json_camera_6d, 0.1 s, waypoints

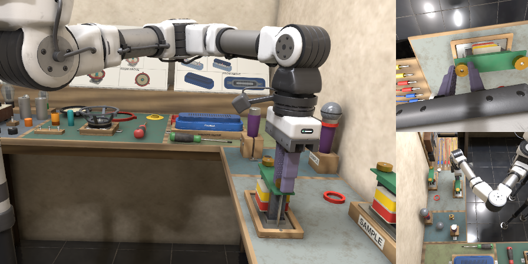R 148 85 546, -5 96 28, -13 -29 95, 23. Base. Camera 329, 5 -96 -29
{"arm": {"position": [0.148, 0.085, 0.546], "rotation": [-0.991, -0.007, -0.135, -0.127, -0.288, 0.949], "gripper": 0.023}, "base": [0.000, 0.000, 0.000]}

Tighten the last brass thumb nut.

{"arm": {"position": [0.148, 0.084, 0.546], "rotation": [-0.818, -0.200, 0.540, 0.574, -0.208, 0.792], "gripper": 0.000}, "base": [-0.001, 0.000, 0.000]}
